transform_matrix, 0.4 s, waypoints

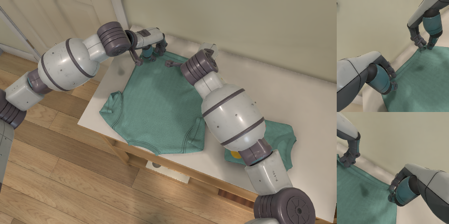R 909 -56 838, 8 1 -100, 100 0 8, 14, tips 21 41 154, 30 76 155, 6 75 155. L 901 136 837, 9 -5 -100, -95 31 -10, 14, tips 21 -41 153, 30 -75 154, 6 -75 154. Base. Camera 361 -210 1743, 34 21 -92, 40 -91 -6
right matrix: 0.002 0.997 0.078 0.909 1.000 -0.003 0.010 -0.056 0.011 0.078 -0.997 0.838; gripper: 0.014; thumb: 0.021 0.041 0.154; index: 0.030 0.076 0.155; middle: 0.006 0.075 0.155
left matrix: -0.315 -0.945 0.088 0.901 -0.949 0.312 -0.046 0.136 0.017 -0.098 -0.995 0.837; gripper: 0.014; thumb: 0.021 -0.041 0.153; index: 0.030 -0.075 0.154; middle: 0.006 -0.075 0.154
base: 0.000 0.000 0.000

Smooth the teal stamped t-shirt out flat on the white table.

right matrix: 0.090 0.996 0.008 0.898 0.996 -0.090 0.001 -0.053 0.001 0.008 -1.000 0.816; gripper: 0.015; thumb: 0.021 0.040 0.154
left matrix: -0.276 -0.961 0.016 0.889 -0.961 0.275 -0.018 0.129 0.013 -0.020 -1.000 0.817; gripper: 0.015; thumb: 0.021 -0.040 0.153; index: 0.030 -0.075 0.155; middle: 0.006 -0.076 0.155
